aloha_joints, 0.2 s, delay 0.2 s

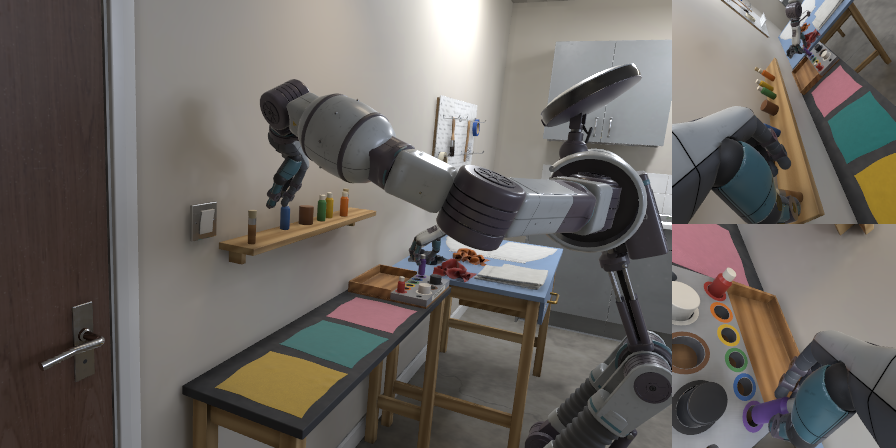R joints 87 85 -86 114 56 -34 5, 634 -474 906, 20 -26 -94, 82 57 1, 20, tips 22 35 154, 30 76 155, 6 74 155. L joints 117 75 -74 86 118 -79 -75, 706 518 1256, 36 6 -93, -17 99 0, 38, tips 21 -28 154, 30 -87 155, 6 -87 155. Torso joints 488. Base. Camera 51 1520 1437, 44 -88 -19, -89 -46 6
[2.036, 1.308, -1.293, 1.495, 2.057, -1.375, -1.301, 0.32, 0.021, -0.028, 0.154, 0.030, -0.087, 0.155, 0.006, -0.087, 0.155, 1.521, 1.478, -1.499, 1.993, 0.974, -0.600, 0.088, 0.16, 0.022, 0.035, 0.154, 0.030, 0.076, 0.155, 0.006, 0.074, 0.155, 0.488, 0.000, 0.000, 0.000]

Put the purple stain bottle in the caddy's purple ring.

[2.036, 1.309, -1.293, 1.495, 2.057, -1.375, -1.301, 0.32, 0.021, -0.028, 0.154, 0.030, -0.087, 0.155, 0.006, -0.087, 0.155, 1.512, 1.469, -1.503, 1.969, 1.015, -0.587, 0.059, 0.04, 0.024, 0.047, 0.151, 0.030, 0.066, 0.152, 0.006, 0.072, 0.154, 0.488, 0.000, 0.000, 0.000]
